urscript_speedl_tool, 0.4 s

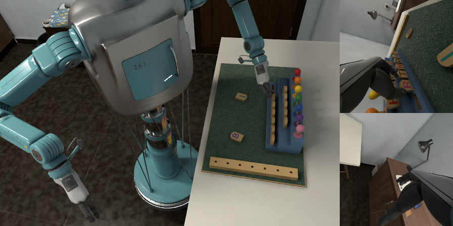R -364 850 356, 0 100 0, 53 0 -85, 96, tips 15 -12 123, 21 106 124, 4 106 125. L 328 1000 893, 45 87 -18, 15 12 98, 24, tips 15 -20 125, 15 -74 126, 6 -43 70. Camera 1086, -9 77 63, 99 12 0

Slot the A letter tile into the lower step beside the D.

speedl(in_tool([0.000, 0.000, 0.000, 0.00, 0.00, 0.00]), a=5) # right
rq_move(0) # right
set_thumb([0.000, 0.000, 0.000]) # right
set_index([0.000, 0.000, 0.000]) # right
set_middle([0.000, 0.000, 0.000]) # right
speedl(in_tool([0.036, 0.006, -0.029, -0.48, 0.21, -0.05]), a=5) # left
rq_move(190) # left
set_thumb([0.000, 0.000, 0.000]) # left
set_index([0.000, 0.000, 0.000]) # left
set_middle([0.000, -0.001, 0.005]) # left
